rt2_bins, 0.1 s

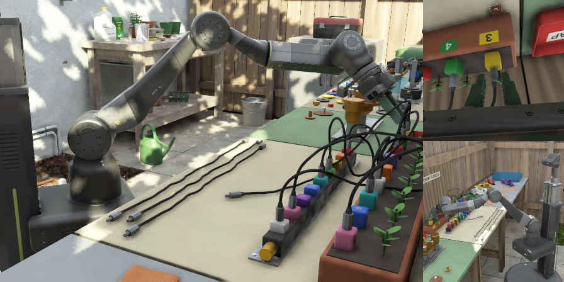R 761 -416 131, 33 -62 -72, 88 48 0, 24. Base. Camera -136 -1300 405, 38 88 -28, 92 -39 1

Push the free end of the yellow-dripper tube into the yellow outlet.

0 119 134 141 134 136 133 200 128 128 128
